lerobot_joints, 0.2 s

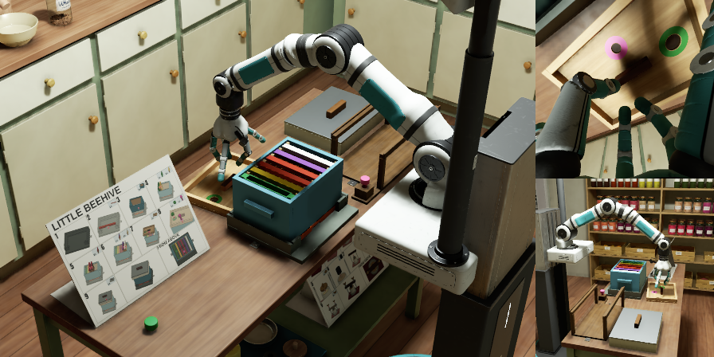R joints 1 54 73 0 53 -8, 716 -11 80, 0 -1 -100, 99 12 0, 28, tips 0 -23 146, 113 -36 129, 13 18 146, -13 18 146, -113 -36 129. Torso joints 690. Base. Camera -609 1567 1488, 49 -65 -58, -80 -60 0
{"j1.pos": 1.2, "j2.pos": 53.7, "j3.pos": 73.2, "j4.pos": -0.2, "j5.pos": 53.1, "j6.pos": -7.8, "grip.pos": 18, "thumb_x.pos": 0.0, "thumb_y.pos": -23.0, "thumb_z.pos": 146.3, "index_x.pos": 113.0, "index_y.pos": -36.3, "index_z.pos": 129.1, "middle_x.pos": 12.6, "middle_y.pos": 17.7, "middle_z.pos": 146.2, "ring_x.pos": -12.8, "ring_y.pos": 17.9, "ring_z.pos": 146.5, "little_x.pos": -112.6, "little_y.pos": -36.4, "little_z.pos": 129.2, "t1.pos": 690.5, "forward.pos": 0.0, "left.pos": 0.0, "turn_left.pos": 0.0}

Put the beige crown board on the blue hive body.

{"j1.pos": 1.3, "j2.pos": 53.7, "j3.pos": 73.3, "j4.pos": 0.0, "j5.pos": 53.0, "j6.pos": -7.9, "grip.pos": 18, "thumb_x.pos": 0.0, "thumb_y.pos": -22.7, "thumb_z.pos": 146.3, "index_x.pos": 112.2, "index_y.pos": -36.2, "index_z.pos": 129.8, "middle_x.pos": 12.7, "middle_y.pos": 17.7, "middle_z.pos": 146.2, "ring_x.pos": -12.7, "ring_y.pos": 18.0, "ring_z.pos": 146.4, "little_x.pos": -112.1, "little_y.pos": -36.3, "little_z.pos": 129.2, "t1.pos": 690.5, "forward.pos": -0.9, "left.pos": 20.5, "turn_left.pos": 0.0}
